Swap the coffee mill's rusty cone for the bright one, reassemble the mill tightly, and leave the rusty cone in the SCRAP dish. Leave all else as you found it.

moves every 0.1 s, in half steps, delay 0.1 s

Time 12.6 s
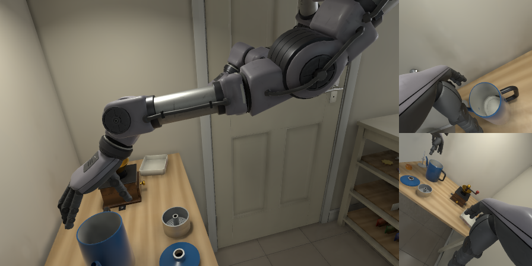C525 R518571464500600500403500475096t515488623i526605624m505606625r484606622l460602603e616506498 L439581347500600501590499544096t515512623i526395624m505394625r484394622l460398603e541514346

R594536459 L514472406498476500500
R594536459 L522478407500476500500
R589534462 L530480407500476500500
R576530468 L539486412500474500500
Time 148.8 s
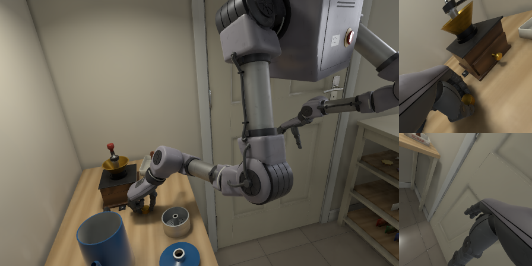C525 R593625494500600500430500572096t515488623i526605624m505606625r484606622l460602603e650545415 L443633407500600500600500498020t515473624i522437625m505438625r489460563l473462557e529572353

L493428505500488500500t502481494i499509497m500510495r500500497l500500498
L486408512500478500500t502480494i499509497m500511495r500500497l500500498
L477400521500470500500t502477493i499511497m500512495r500500497l500500498
L469402530500466500500t502475491i499512496m500513494r500499497l500499498
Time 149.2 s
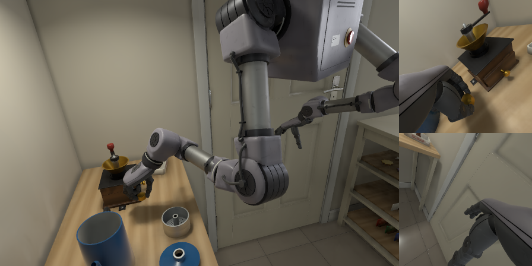C525 R593625494500600500430500572096t515488623i526605624m505606625r484606622l460602603e650545415 L440616409500600500599500512020t515473624i522438625m505439625r489460559l473462554e524572355

L462406537500462500500t502474491m500514494l500499498
L455414542500460500500r500499498l500499498
L448418549498460500500r500499498
L441424554498462500500
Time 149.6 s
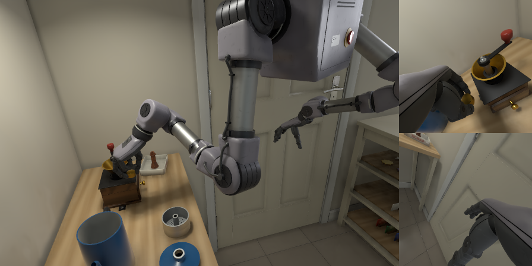C525 R593625494500600500430500572096t515488623i526605624m505606625r484606622l460602603e650545415 L431598417499600501592500538019t515473624i522438625m505439625r488458556l473461552e512578375

L439432557500466500500t503474491r500499499l500499499
L434442559500468500500
L444466552500476500500
L458490540500484500500
